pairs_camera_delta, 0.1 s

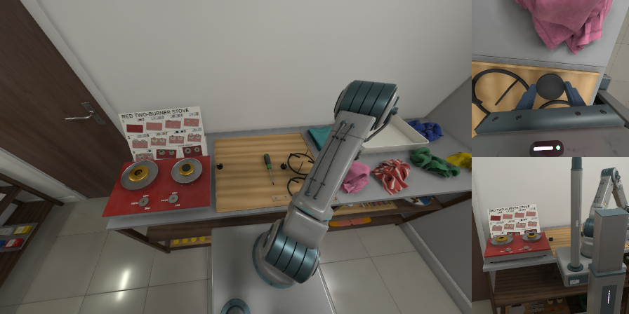R 465 103 826, 0 62 78, 28 75 -60, 57. Base. Camera 759, 0 -63 -78

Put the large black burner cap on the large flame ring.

position x=-16 y=-34 z=-38 rotation rx=+0.0 ry=-0.9 rz=-1.2 grip=-10 | base forward=+0 left=+0 turn_left=+0.0
